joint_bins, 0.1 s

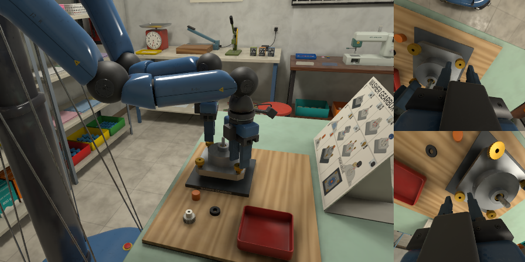R joints -14 30 63 0 -93 159, 598 -90 951, 0 0 -100, -57 82 0, 38. L joints -22 17 86 0 -102 -158, 503 42 960, 0 0 -100, 1 100 0, 38. Torso joints 825. Base. Camera 577 -752 1367, -13 89 -44, 99 13 -3

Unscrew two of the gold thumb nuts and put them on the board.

128 127 125 128 132 127 0 128 129 121 127 133 127 0 128 128 128 128
